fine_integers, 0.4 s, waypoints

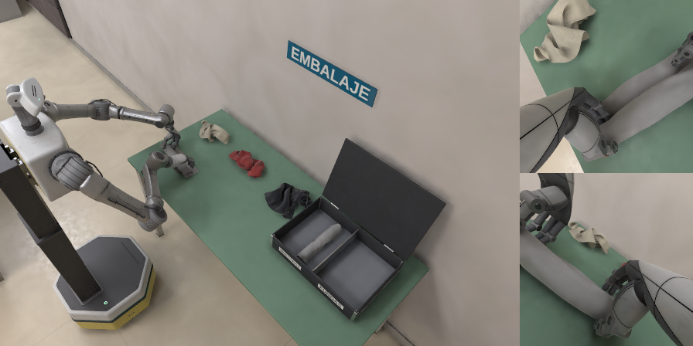R 619 -112 28, 23 -1 -97, 97 -7 23, 55, tips 13 15 134, 25 87 135, 7 87 136, -11 87 131. L 641 78 35, -61 4 -79, -79 6 61, 33, tips 14 -24 135, 25 -73 136, 7 -73 136, -11 -64 131. Base. Camera -89 -1423 1603, 47 47 -75, 73 -69 2
61900,-11210,2806,21657,20261,2410,5536,1278,1531,13416,2506,8660,13543,684,8714,13551,-1108,8725,13108,64125,7780,3527,17838,-19156,-6482,3259,1414,-2393,13467,2479,-7288,13611,689,-7255,13645,-1144,-6413,13109,0,0,0

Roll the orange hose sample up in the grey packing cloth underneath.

61527,-11322,2878,21263,19672,3071,4306,1378,2130,13416,2505,8066,13546,683,8113,13551,-1105,7929,13111,64155,7734,3518,17835,-19163,-6482,1781,1708,-5167,12686,2324,-5705,13199,647,-6302,13323,-1146,-6404,13110,6,-8,1
